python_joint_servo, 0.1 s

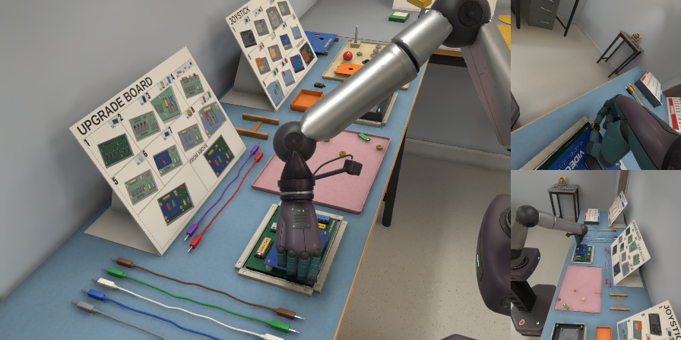R joints 11 40 43 93 13 55 -97, 446 258 31, 0 0 -100, -41 91 0, 4, tips 18 32 106, 18 59 108, 6 44 73, -10 40 65, -21 39 58. Torso joints 596. Base. Camera 276 859 693, 33 -75 -57, -92 -39 -3
arm.servo_j([0.189, 0.702, 0.756, 1.631, 0.233, 0.964, -1.694])
arm.gripper.move(0.004)
arm.move_thumb(0.018, 0.032, 0.106)
arm.move_index(0.018, 0.059, 0.108)
arm.move_middle(0.006, 0.044, 0.073)
arm.move_ring(-0.010, 0.040, 0.065)
arm.move_little(-0.021, 0.039, 0.058)
torso.move(0.596)
base.move(0.000, 0.000, 0.000)

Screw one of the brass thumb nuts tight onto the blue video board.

arm.servo_j([0.207, 0.543, 0.710, 1.840, 0.399, 0.608, -1.415])
arm.gripper.move(0.000)
arm.move_thumb(0.018, 0.038, 0.103)
arm.move_index(0.019, 0.052, 0.104)
arm.move_middle(0.006, 0.044, 0.070)
arm.move_ring(-0.010, 0.040, 0.062)
arm.move_little(-0.021, 0.040, 0.056)
